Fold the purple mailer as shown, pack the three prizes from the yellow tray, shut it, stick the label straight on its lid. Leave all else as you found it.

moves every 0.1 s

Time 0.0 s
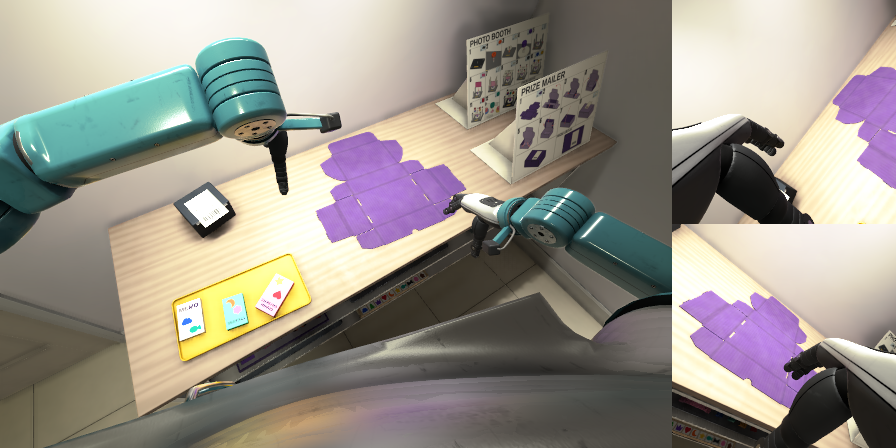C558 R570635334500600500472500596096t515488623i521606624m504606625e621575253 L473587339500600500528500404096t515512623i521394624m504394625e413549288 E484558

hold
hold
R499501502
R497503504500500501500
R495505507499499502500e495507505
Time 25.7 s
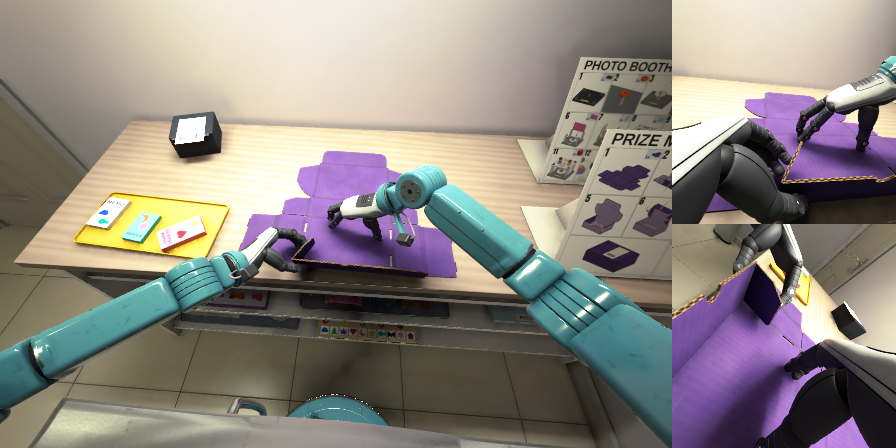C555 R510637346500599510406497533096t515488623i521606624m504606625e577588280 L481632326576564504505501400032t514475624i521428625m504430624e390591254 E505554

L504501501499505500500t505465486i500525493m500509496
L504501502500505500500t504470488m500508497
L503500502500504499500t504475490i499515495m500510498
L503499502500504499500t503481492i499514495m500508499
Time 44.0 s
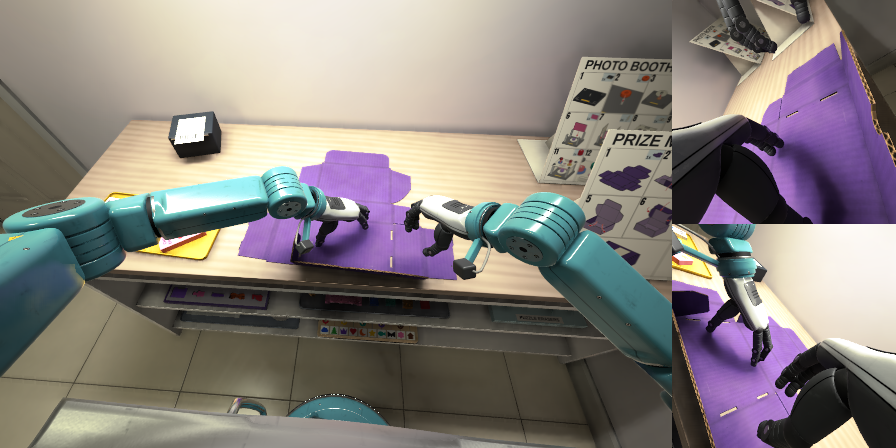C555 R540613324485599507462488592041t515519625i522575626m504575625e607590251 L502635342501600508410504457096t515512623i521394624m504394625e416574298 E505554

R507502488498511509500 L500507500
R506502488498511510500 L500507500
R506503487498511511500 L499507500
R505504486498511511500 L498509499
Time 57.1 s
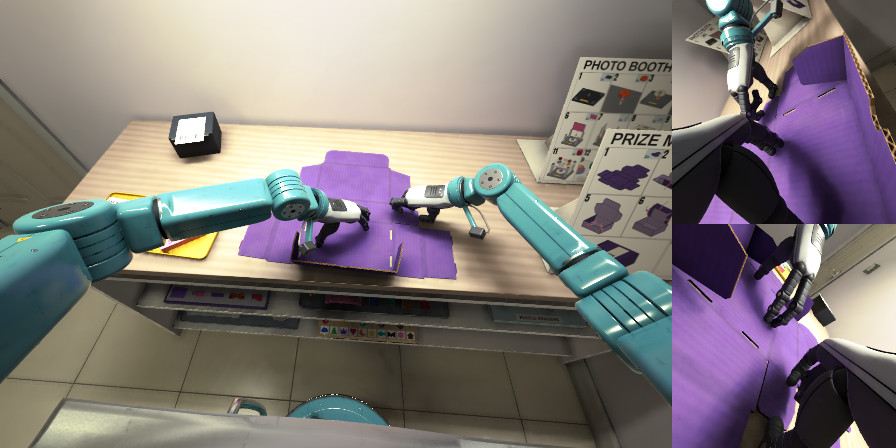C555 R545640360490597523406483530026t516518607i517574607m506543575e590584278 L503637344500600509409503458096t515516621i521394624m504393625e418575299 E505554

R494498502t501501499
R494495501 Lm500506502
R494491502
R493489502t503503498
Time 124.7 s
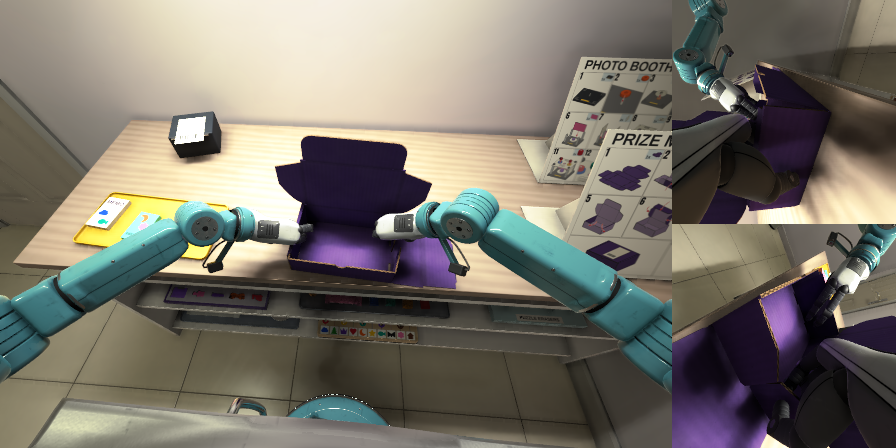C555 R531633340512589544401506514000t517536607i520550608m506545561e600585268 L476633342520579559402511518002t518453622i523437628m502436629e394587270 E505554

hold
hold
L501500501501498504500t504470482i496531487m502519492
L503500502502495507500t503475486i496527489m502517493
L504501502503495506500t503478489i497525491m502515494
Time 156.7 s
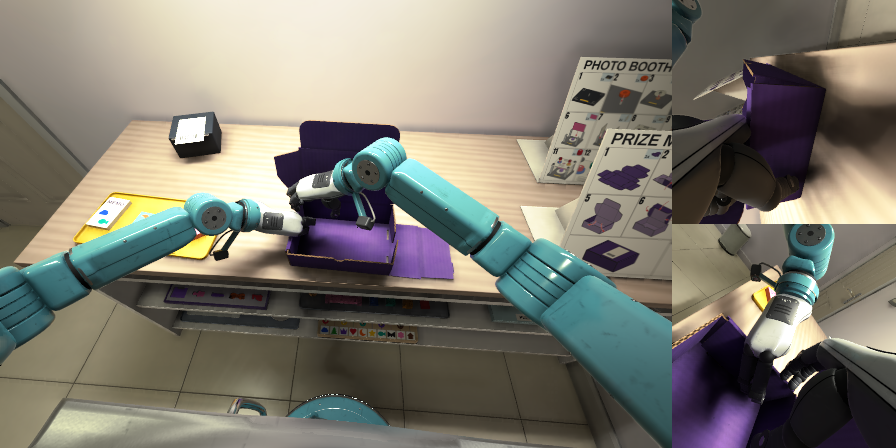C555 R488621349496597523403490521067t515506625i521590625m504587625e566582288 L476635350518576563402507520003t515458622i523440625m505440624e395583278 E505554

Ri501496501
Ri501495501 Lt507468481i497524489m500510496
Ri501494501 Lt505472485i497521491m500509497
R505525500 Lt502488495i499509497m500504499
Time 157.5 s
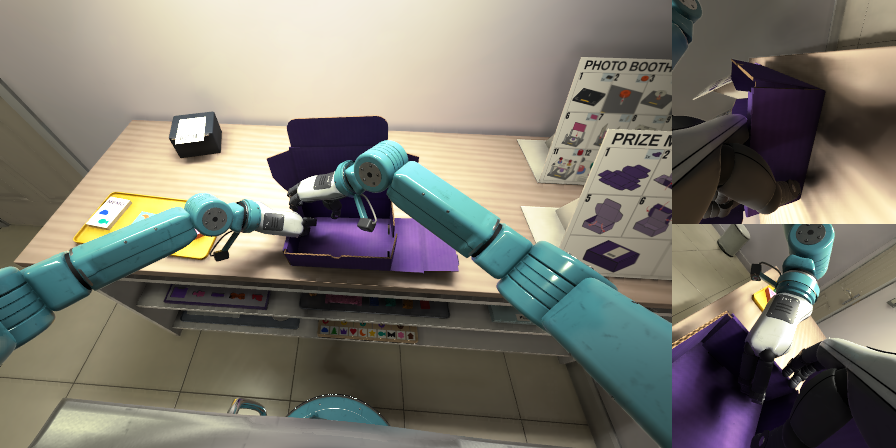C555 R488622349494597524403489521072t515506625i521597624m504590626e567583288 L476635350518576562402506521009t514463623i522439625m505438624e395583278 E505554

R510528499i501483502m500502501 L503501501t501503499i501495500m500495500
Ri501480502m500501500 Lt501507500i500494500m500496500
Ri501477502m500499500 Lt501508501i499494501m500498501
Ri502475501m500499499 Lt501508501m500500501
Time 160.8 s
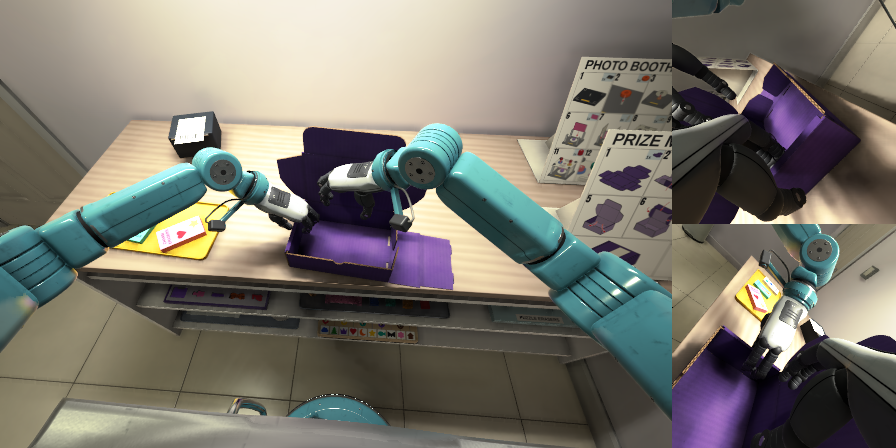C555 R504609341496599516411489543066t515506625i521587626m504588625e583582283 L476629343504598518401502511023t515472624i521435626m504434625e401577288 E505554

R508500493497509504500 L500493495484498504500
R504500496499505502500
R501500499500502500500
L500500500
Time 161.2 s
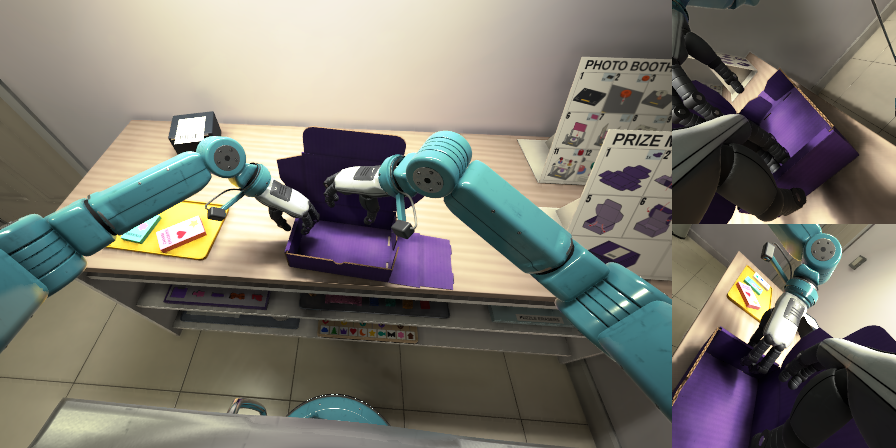C555 R506609339494599515414488550066t515506625i521587626m504588625e585584280 L476627341501600507400501509023t515472624i521435626m504434625e404575291 E505554

hold
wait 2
L500500499
hold
L500500499
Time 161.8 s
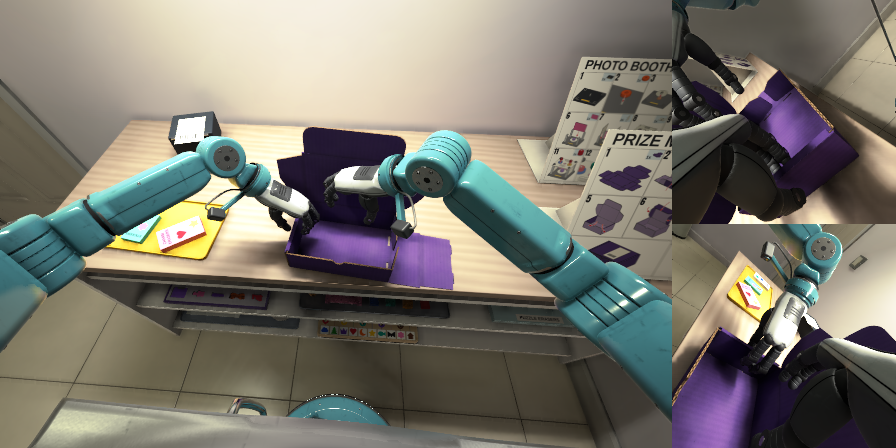C555 R506608339495599515414488550066t515506625i521587626m504588625e585584280 L476627341501600508400501509023t515472624i521435626m504434625e404575291 E505554

hold
hold
R518501499498503504500 L501500499499501500500i500502500m500501500
R536501497496505509500 L501500498499503500500t500496500i500506500m500505500
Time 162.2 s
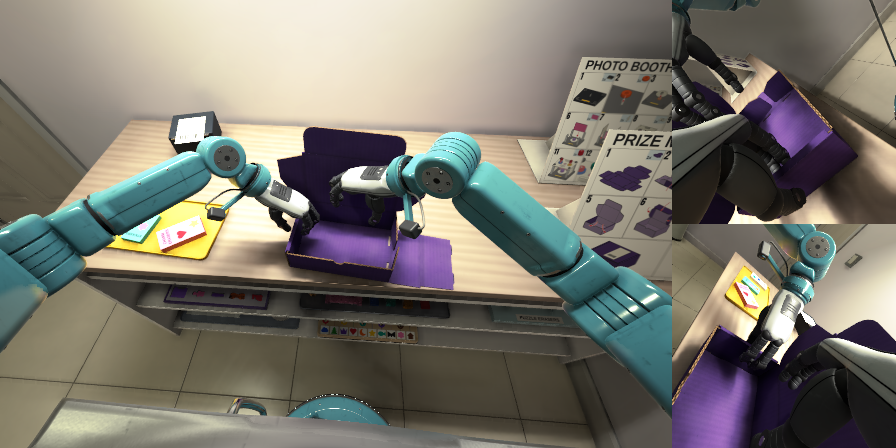C555 R511609339491599513416485552066t515506625i521587626m504588625e587585278 L477627341502600507401501510022t515472624i521436626m504435625e404575291 E505554

R544502496495507510500 L501500497
R542502496495507510500 L501500498500502500500i500506499m500505500
R540502496495508510500 Lt500497500i500506499m500505500
R538502496495509509500 Lt500497500i500505500m500505500
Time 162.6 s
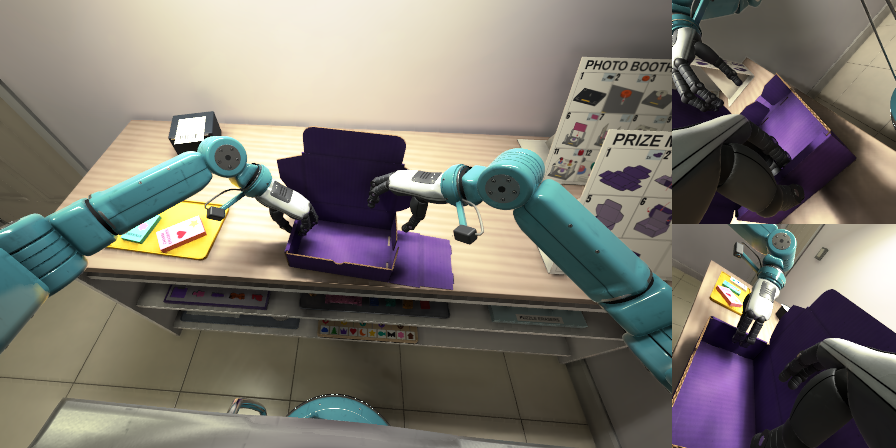C555 R528609337477597508425477563066t515506625i521587626m504588625e601585267 L477627340502600507401501513010t515467624i521443625m504442625e404575292 E505554

R537503495494509508500 L500500500500501501500t500497500i500504500m500505500
R535504495494510508500 L500500500t500501500i500499500m500505500
R534504495495511508500 L501500504500498500500t500499500i500501500m501500500
R532504495495511507500 L501500509500496500500t501484495i499510496m501504497
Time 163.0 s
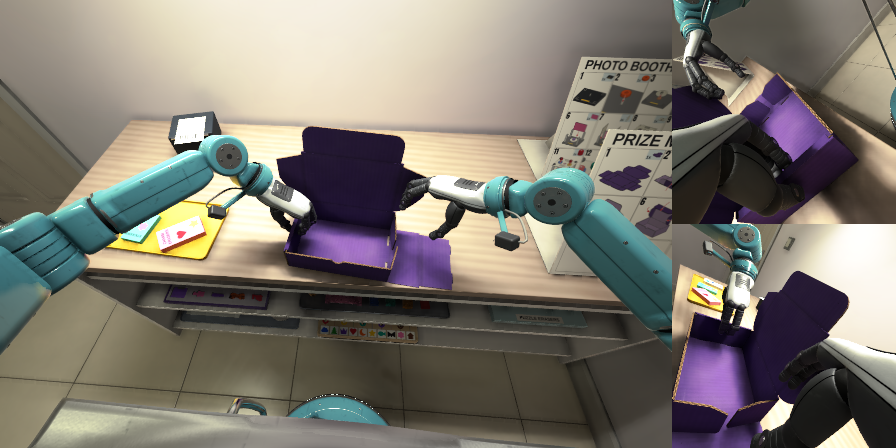C555 R542610334467594505439475575066t515506625i521587626m504588625e610584256 L477627341501600507401500512009t515468624i521445625m504444626e404575292 E505554

R530504495494511507500 L501500513500494500500t503470487i498519491m501508495
R528504495494511506500 L501500514500494500500t505462481i498524487m501513493
R527505495494512505500 L501500510500495500500t505464481i496522488
R525506495495512505500 L501500505i494521489m500514493
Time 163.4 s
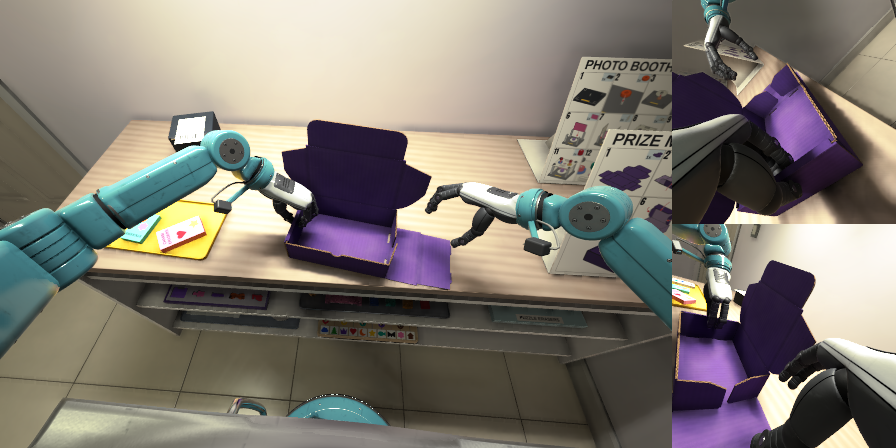C555 R553612332460592503453476585066t515506625i521587626m504588625e616582247 L477627345501600507400500505004t515464624i523448624m506444625e407575293 E505554

R524508494494513505500 L499501502500499498500
R523509493494514505500 L498501501500500497500t507465482i498523488
R522511493494515505500 L496501500499500495500
R520513493494516504500 L496501501499500494500
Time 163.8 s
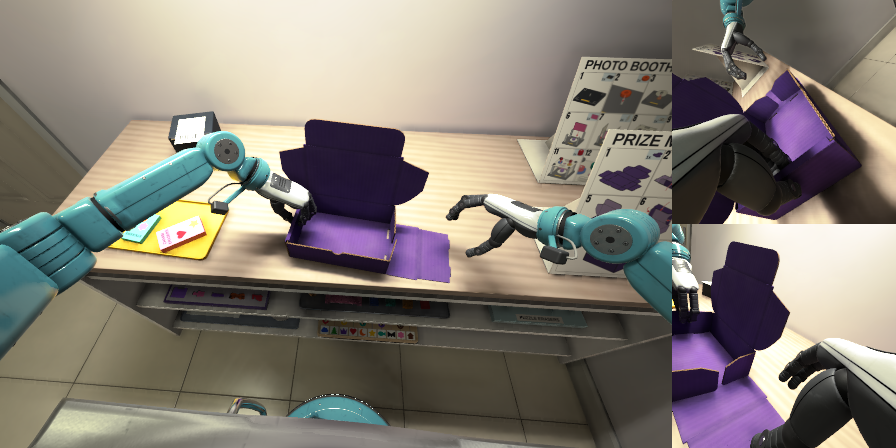C555 R562615330454588504473481594066t515506625i521587626m504588625e620579239 L477627346505600506400505504004t514464623i520447625m505444625e406575293 E505554

R519515493493516503500 L496502501500500493500
R518516493493517503500 L495502500500500492500
R516518492492518503500 L494503500499500492500
R514516493493517502500 L494504500499500492500
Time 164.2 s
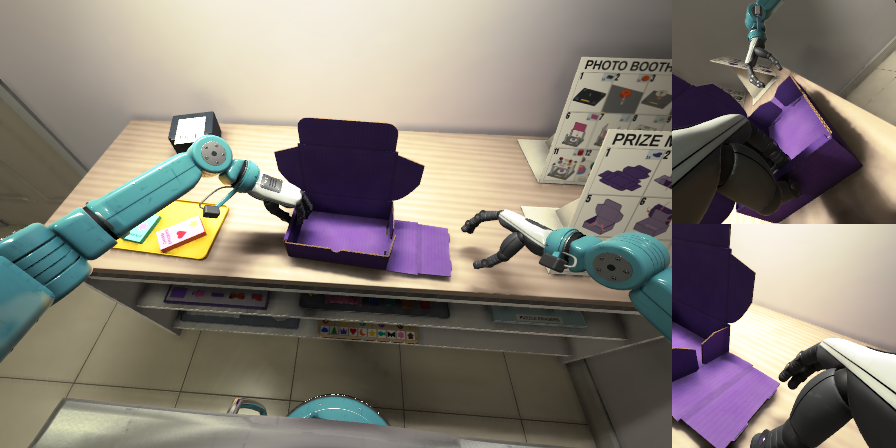C555 R571623326450587507501492600066t515506625i521587626m504588625e621580232 L475627346518598505402518504004t514463623i520446625m505444625e404578290 E505554

R508510496496510501500 L495504500499500494500
hold
R500501500500501500500
hold
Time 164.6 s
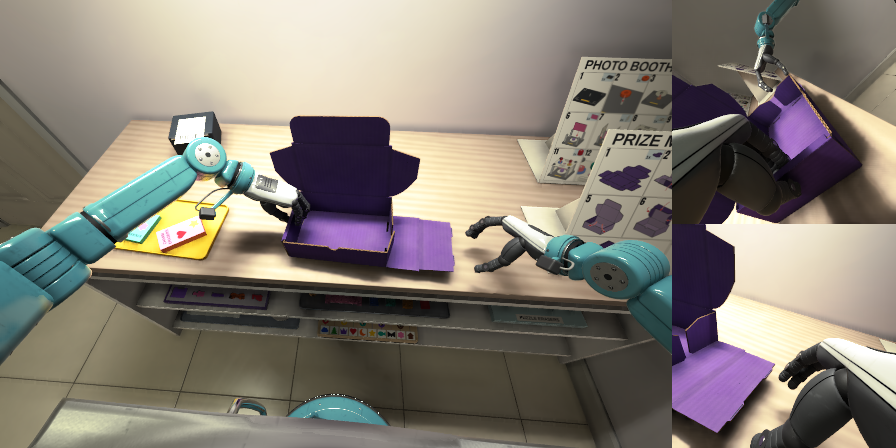C555 R572625326450586509508494600066t515506625i521587626m504588625e620581229 L475627347522597505402522504004t514463623i520446625m505444625e404579289 E505554

hold
hold
Re508488505
Re514478509
Re515475511
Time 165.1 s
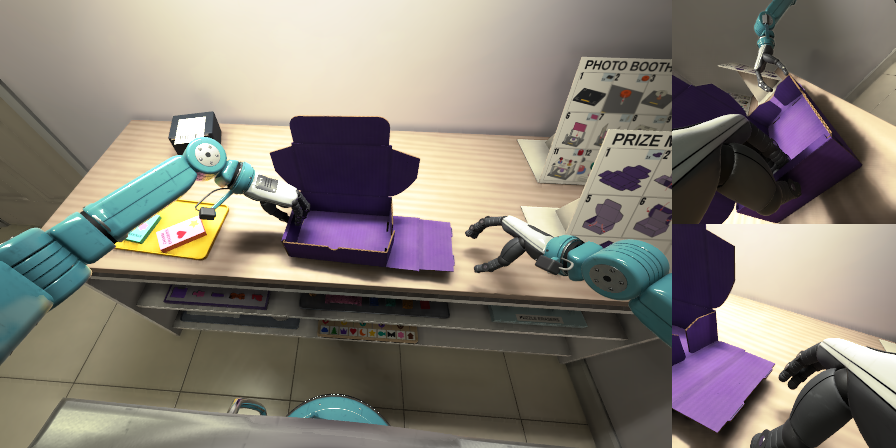C555 R572625326451586509508494600066t515506625i521587626m504588625e623576231 L475627347522597505402522504004t514463623i520446625m505444625e404579289 E505554

Re512478510 Lt508466482m500515492
Re510480510
Re508481510
Re506484509 Lt508466482m498516491
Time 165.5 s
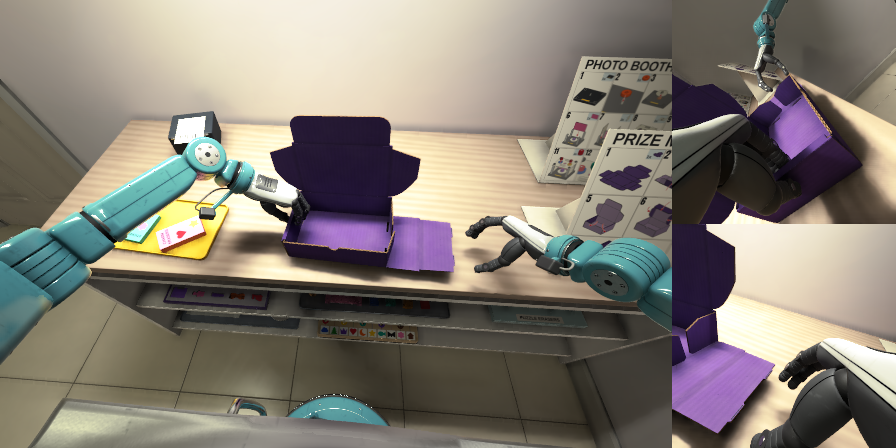C555 R572625325450586509508494600066t515506625i521587626m504588625e628567235 L475627346522597505402522504003t515463623i520446625m508444625e404579289 E505554

hold
hold
Lt509466482m496517490
hold
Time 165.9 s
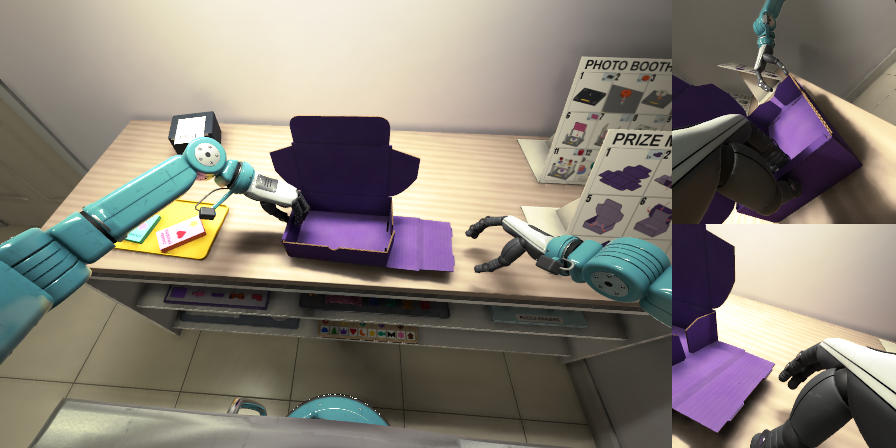C555 R572625325450586509508494600066t515506625i521587626m504588625e628565236 L475627347522597505402522504003t515463623i521446625m508444625e404579289 E505554

hold
R495507488499503500500 Li499524487m500514492
R490515477498507500500
R486518477498507500500 Lm502513493
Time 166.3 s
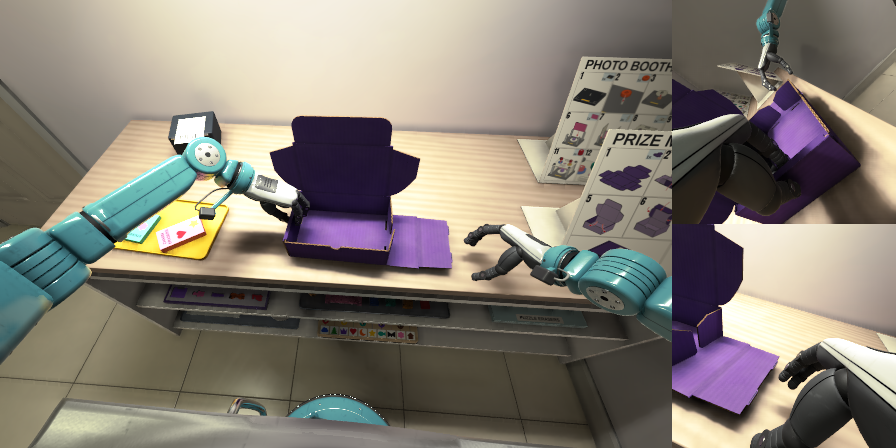C555 R571627322451587509511495599066t515506625i521587626m504588625e628567232 L475627346522597505402522504003t514463623i520446625m502444625e404579289 E505554

R484518486498505501500 Lm504512494
R482517495498503502500
R479515501499501504500 L500503499500499501500m502513493
R480507503502500508500 Lt509467483m500515492
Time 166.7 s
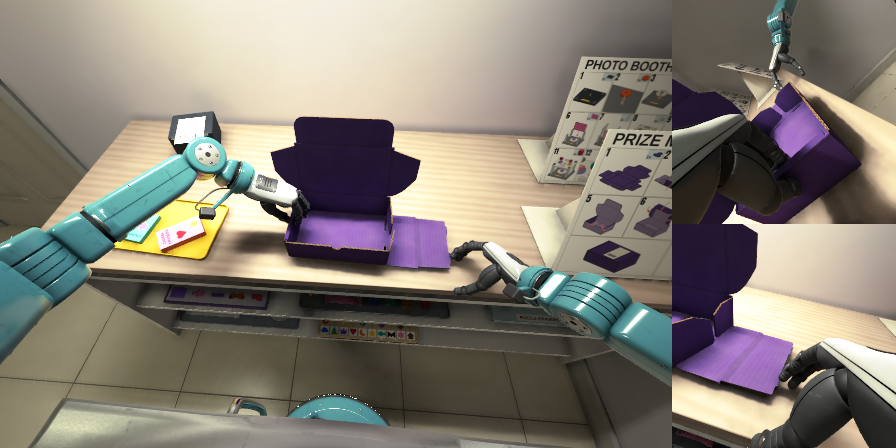C555 R563635317449585510518499598066t515506625i521587626m504588625e623576230 L475627346521598505402521504003t515463623i521446625m505444625e404578289 E505554

R482496503505499510500 L500503499500500502500
R485485502509499509500 L502503499500500505500
R484477501512499506500 L505503499500500507500t510466482m504512494
R481476500512499503500m502500501 L507504498500500509500
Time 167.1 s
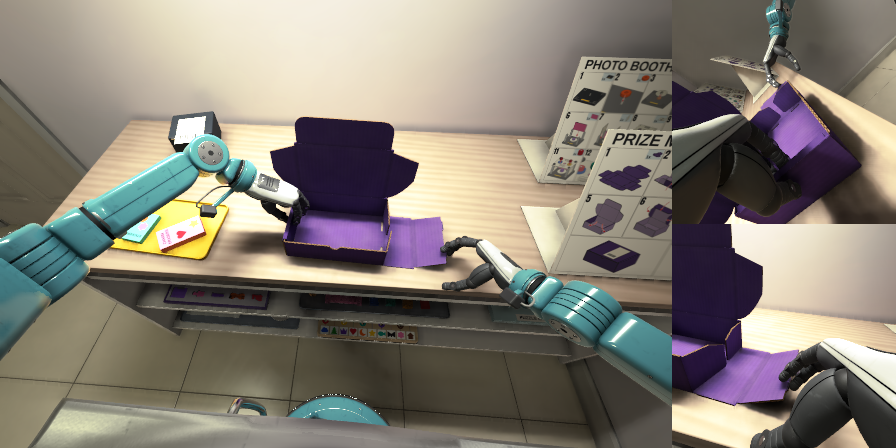C555 R557629319440577520519489598066t515506625i521587626m502587624e621580226 L474627347515599506401514504004t514465623i520447625m501445625e404577290 E505554

R478480501510500499500m503501502 L508504498500500510500e505492509
R476485503508503496500 L508504497500500509500
R475489503507506493500m502500501 L506504498501500507500
R476489504505508491500 L503505498500500504500
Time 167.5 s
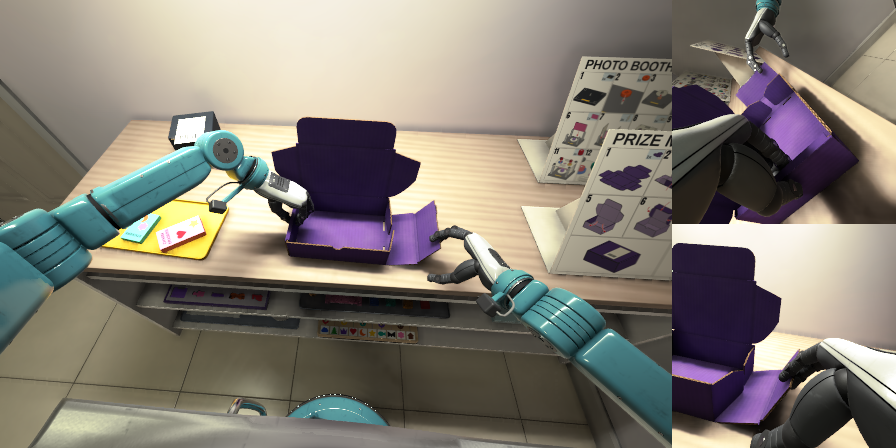C555 R548622320445577533523476594066t515506625i521587626m504588626e611591221 L475627347502600507400502503004t515465623i521447625m503446624e405574293 E505554

R476491504503509490500
R477493504501510489500e460528508 L502506499
R478494504499511488500 L502507499
R478495504498511488500i498501500
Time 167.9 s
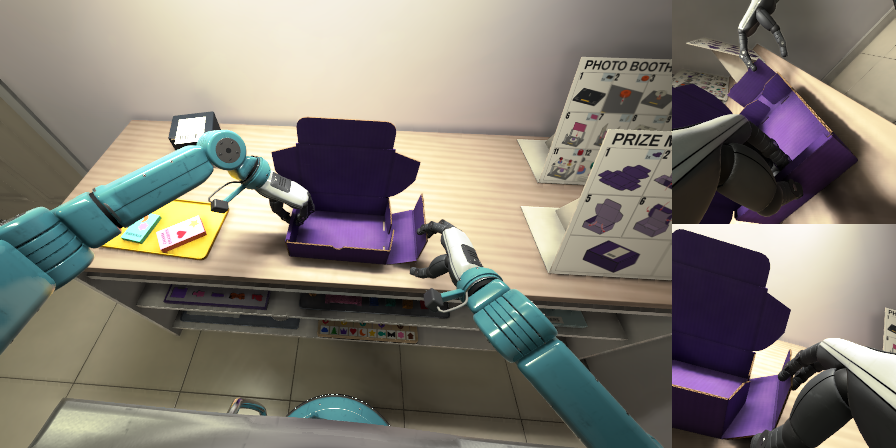C555 R541619322462583541531469590066t515506625i523587626m503588625e593603224 L476627347501600507400501503004t515465623i521448625m503446624e406574294 E505554

R478497504497511489500m504499501
R479499505497511490500i497501500m504499501
R480501505498510491500m505498500
R481504505503507490500i496501499m505497500e471506509
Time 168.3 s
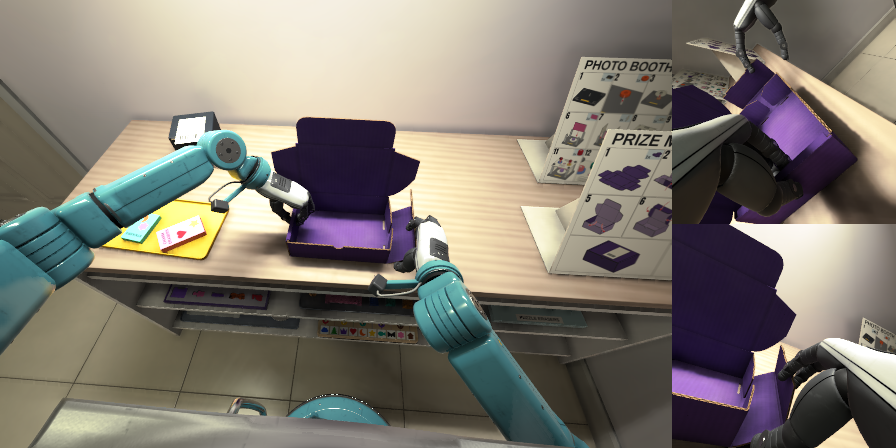C555 R533618323486589544543465583068t515506625i523587626m502590626e574610229 L476628347501600507400501503004t516465623i521448625m503446624e406574294 E505554

R482507504507503490500m505496500e486502507
R487506503506500493500m506494500e497500505
hold
Ri496503500m506491500
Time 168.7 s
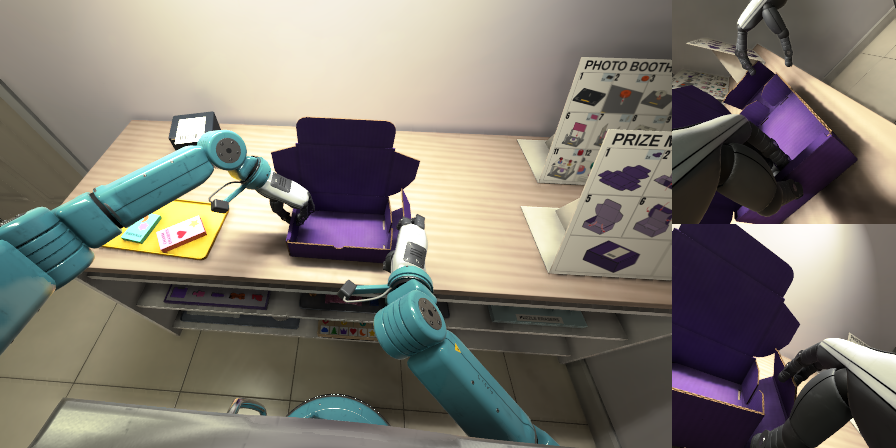C555 R529619324498586552542454578068t515506625i522585625m503593625e570611231 L476628347501600507400501503003t516465623i521448625m503446624e406574294 E505554

Rm506490500
R499501501i495504500m506489500
R500491501498498501500i495504499m506488499
R502481501497497502500i495505499m506487499 Lt507464482i498522488
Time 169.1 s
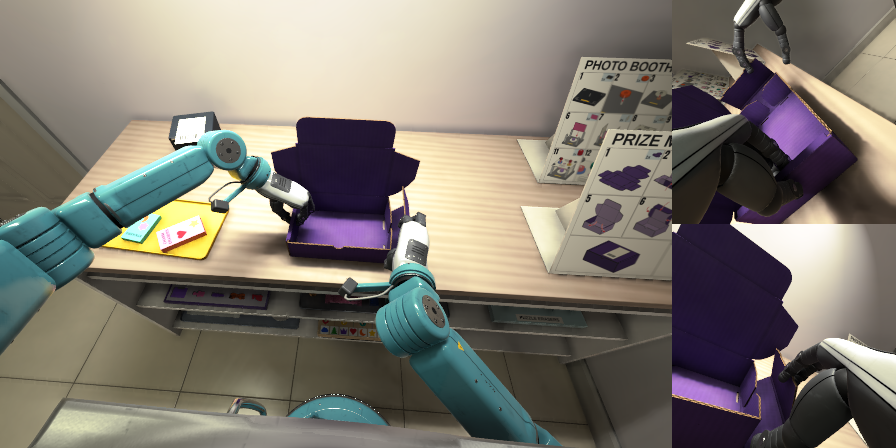C555 R529616324497586551542455579068t515506625i521586625m503592626e570611231 L476628347501600507400501503003t516465624i521448625m503446624e406574294 E505554

R505479501496496502500m506486499 L501507498
R509482500497495501500m505487499
R514487500498493503500m504488498
R518492501499490505500i498506499m503489498
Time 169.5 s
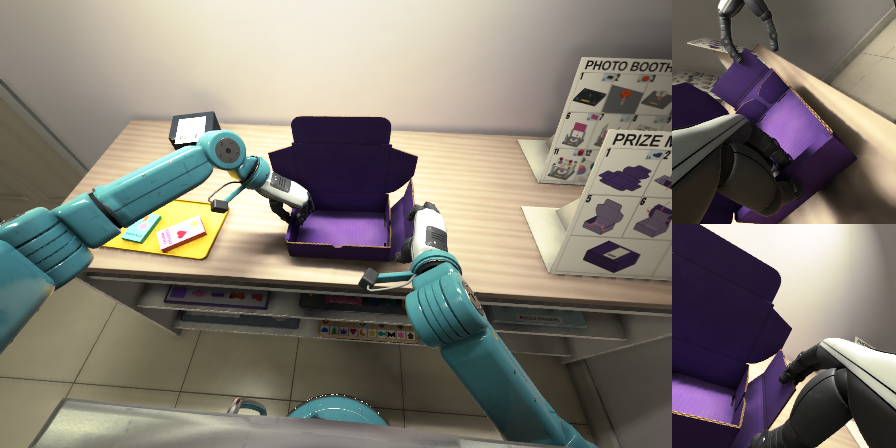C555 R534609324490588547537460584065t515506625i520585625m506587626e574610234 L476628347501600507400501503004t516465624i522448624m503446624e406574294 E505554

R524495502499487508500e549487495
R528496502500485511500i498508500m502491498e560479491
R531496502500484512500i498509500
R532499501499485512500m502494498
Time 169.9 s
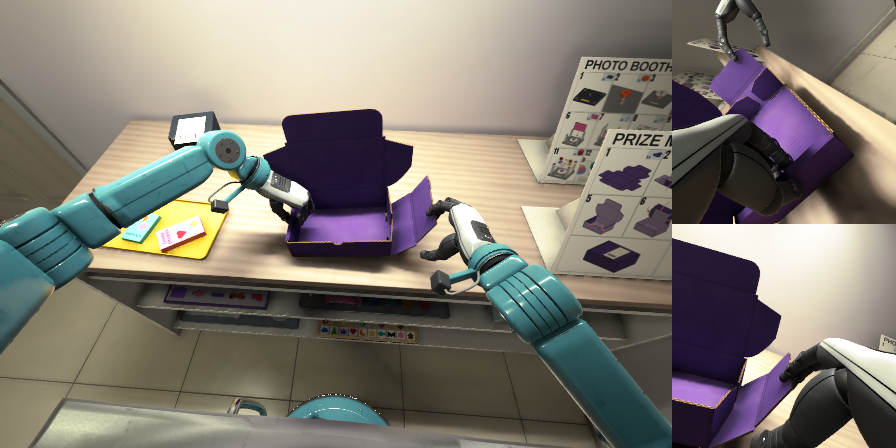C555 R545607325468585542523464591064t515506625i520587626m507583625e597602230 L476627347501600507400501503004t516466624i522448624m503447624e406574294 E505554

R534503502497487512500i499507499
R536509503494489511500i499506499m500497500
R539517504490490510500m500499500 Lt506462480i497521489m501508496
R539521505488491509500m499501500 L500507499
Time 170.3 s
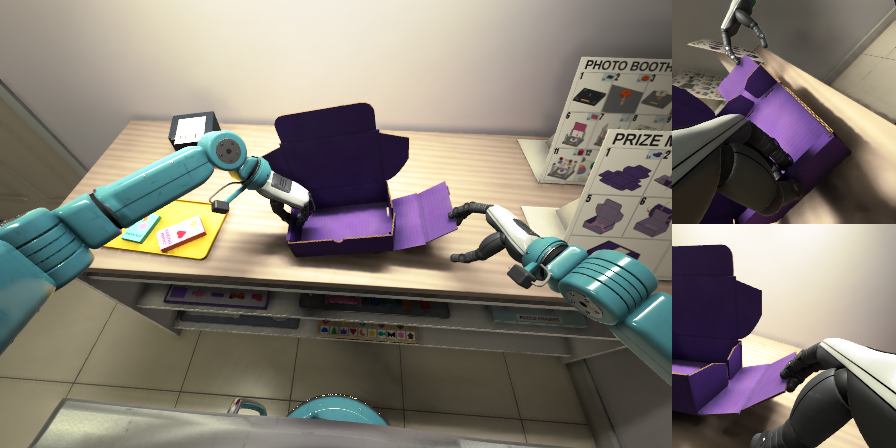C555 R559612325449582525512477597065t515506625i521592625m507580624e619583228 L476627347502600507400502503004t516466624i522448624m503447623e406574294 E505554

R528515505491496506500i498501499m500503500
Ri500497500m499505501
R501502500i501495501m499505501
Ri501495501
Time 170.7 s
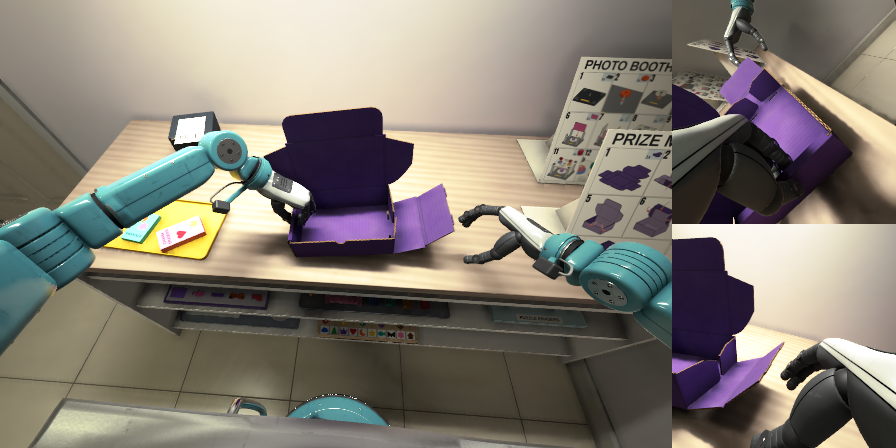C555 R564614325445581520510483598067t515506625i520590625m505586625e625574230 L477627346502600507400502503003t516465624i521447625m503447624e406574294 E505554

Rm498502500
Rm499501500
hold
R499501501
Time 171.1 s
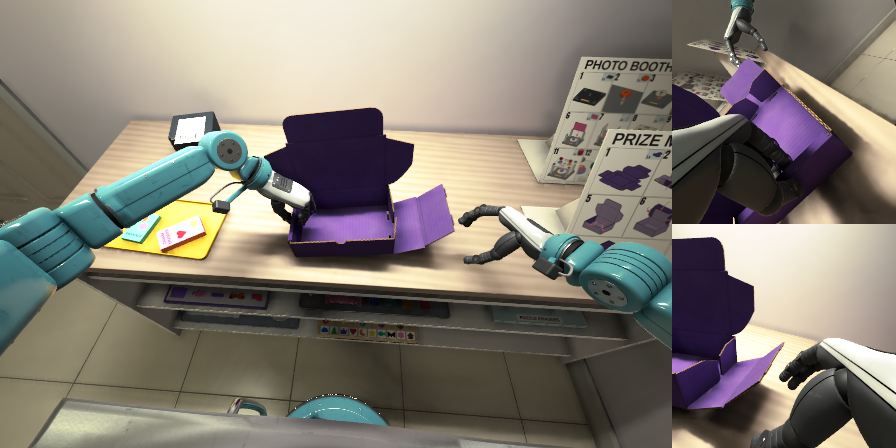C555 R564615325445581520510483598066t515506625i521587625m504587625e624574230 L477627346502600507400502503003t516465624i521447625m503447624e406574294 E505554

R498501501
hold
Lt505463481i498522488
hold
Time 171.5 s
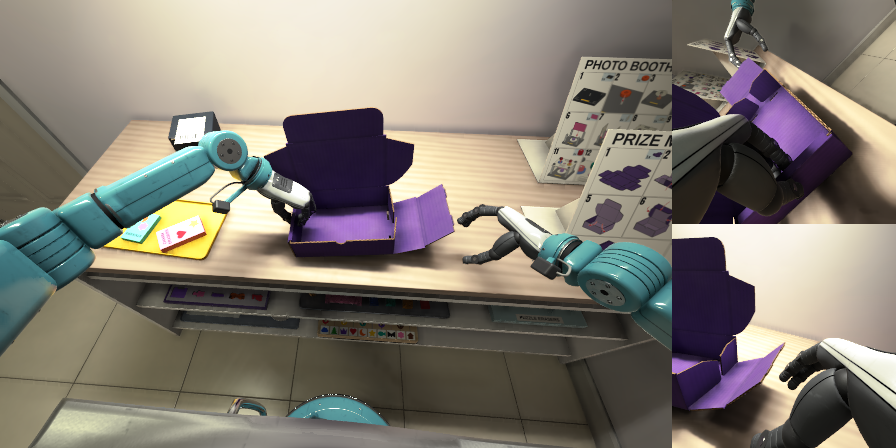C555 R563615326445581520510483598066t515506625i521587625m504587625e624575230 L477627346502600507400502504003t516465624i521447625m503447624e406574294 E505554

hold
R507506505499498502500 L499508499
R513512510498496505500 L500508499
R513516512498496507500 L501508499
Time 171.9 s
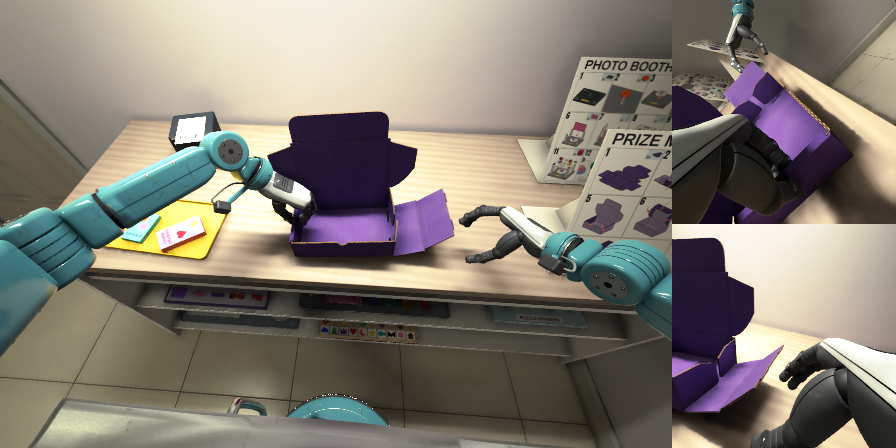C555 R566618328441579516507485599066t515506625i521587625m504587625e626572232 L477627346502600507400502503003t516465624i520447625m503447624e406574294 E505554

R507519509498496508500 L501509499
R499522505498496510500
R494522504498496510500e494509510 L498509499i498524487
R494514502499497506500e494510505
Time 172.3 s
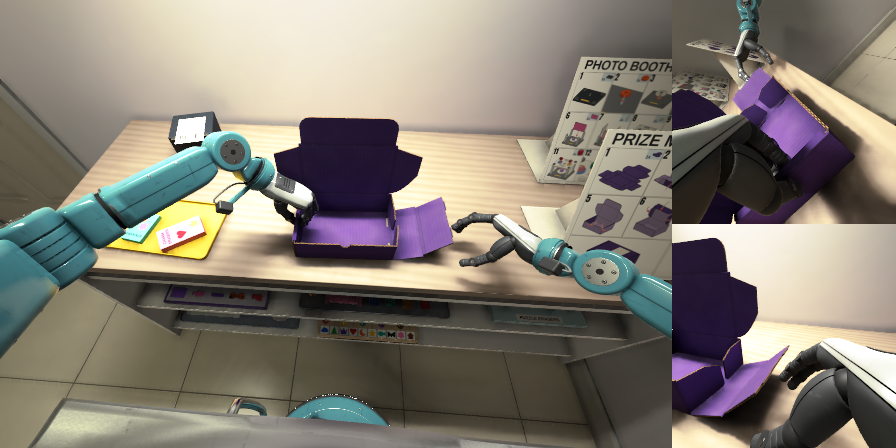C555 R566626330430571510504489599066t515506625i521587625m504587625e625572238 L478628346502600507400501503003t516464623i521447625m503446624e407574294 E505554

R497505501500499502500e497504501
L498509498
hold
R499501501
R490503501501500501500
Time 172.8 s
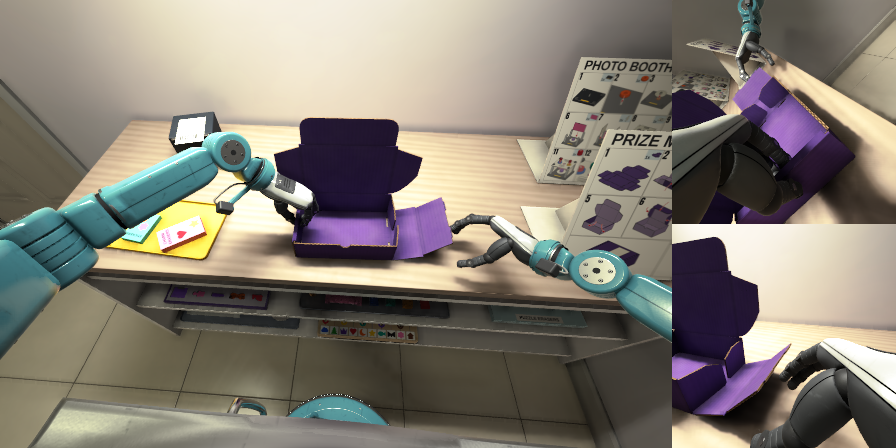C555 R565627330429570510503489599066t515506625i521587625m504587625e624573238 L478628346502600507400501503003t516464623i522447625m503446624e407575294 E505554

R481506501
R480503501502502499500e497505504
R483496501505502497500e497505499
R485492500506502496500e493513491
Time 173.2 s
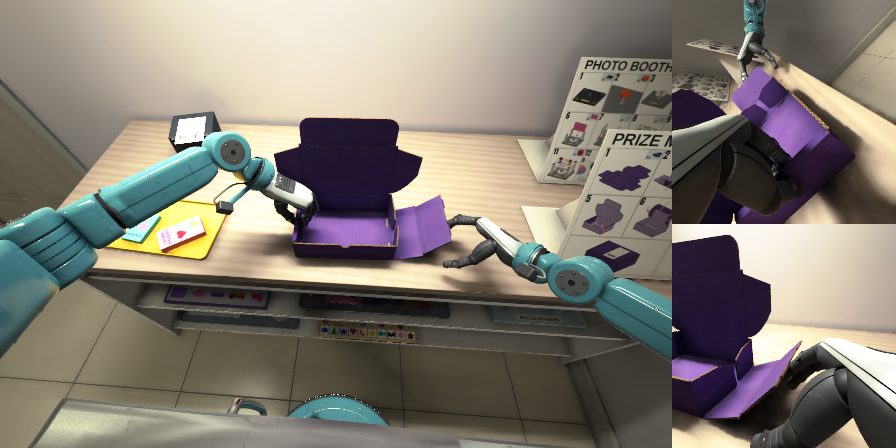C555 R558627330431570514505484599066t515506625i521587625m504587625e623576239 L478628346502600507400501503003t516464623i522447625m503446624e407574294 E505554

R482490500506503494500
R479489500505506491500
R479488501504509488500i501500500 Lt504464481
R480489502504510486500
